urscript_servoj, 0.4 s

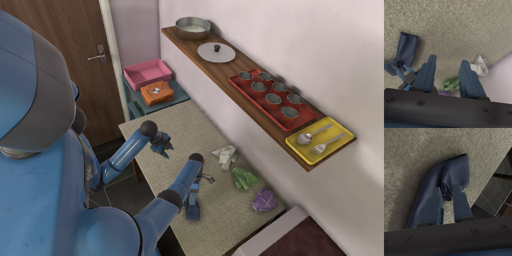R joints -36 38 35 -11 -105 -109, 453 0 52, -31 -46 -83, -47 -68 55, 20. L joints 4 -6 135 5 -107 -61, 431 221 225, 37 -6 -93, 80 52 29, 40. Torso joints 765. Base. Camera 136 -359 1147, 39 54 -75, 85 -52 7
servoj([-0.6225, 0.6612, 0.6147, -0.1977, -1.8300, -1.9097]) # right
rq_move(199) # right
servoj([0.0692, -0.1125, 2.3501, 0.0884, -1.8598, -1.0598]) # left
rq_move(147) # left
set_torso([0.765])
set_base([0.000, 0.000, 0.0000])

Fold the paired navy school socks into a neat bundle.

servoj([-0.6286, 0.6794, 0.6274, -0.1961, -1.8622, -1.9105]) # right
set_base([0.000, 0.000, 0.0001])
